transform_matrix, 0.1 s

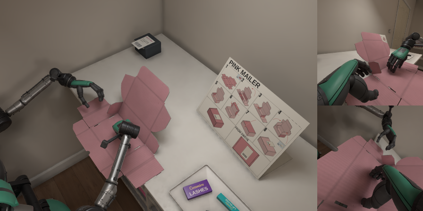R 573 -54 817, 12 -1 -99, 8 100 0, 71, tips 13 6 124, 20 92 125, 4 92 125, -12 93 121, -27 94 107. L 566 183 864, -4 -76 -65, -87 34 -34, 54, tips 15 -12 124, 21 -81 125, 4 -81 125, -12 -81 121, -28 -83 109. Base. Camera 288 -713 1820, 39 54 -75, 79 -61 -2
right matrix: -0.990 0.082 0.117 0.573 0.082 0.997 -0.005 -0.054 -0.117 0.004 -0.993 0.817; gripper: 0.071; thumb: 0.013 0.006 0.124; index: 0.020 0.092 0.125; middle: 0.004 0.092 0.125; ring: -0.012 0.093 0.121; little: -0.027 0.094 0.107
left matrix: -0.483 -0.875 -0.042 0.566 -0.557 0.344 -0.756 0.183 0.676 -0.341 -0.653 0.864; gripper: 0.054; thumb: 0.015 -0.012 0.124; index: 0.021 -0.081 0.125; middle: 0.004 -0.081 0.125; ring: -0.012 -0.081 0.121; little: -0.028 -0.083 0.109
base: 0.000 0.000 0.000

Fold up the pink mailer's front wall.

right matrix: -0.991 0.081 0.106 0.573 0.080 0.997 -0.011 -0.057 -0.106 -0.003 -0.994 0.803; gripper: 0.074; thumb: 0.015 0.003 0.124; index: 0.021 0.091 0.126; little: -0.027 0.094 0.108
left matrix: -0.575 -0.817 0.039 0.548 -0.611 0.398 -0.684 0.190 0.544 -0.417 -0.728 0.863; gripper: 0.053; thumb: 0.015 -0.013 0.124; ring: -0.012 -0.082 0.121
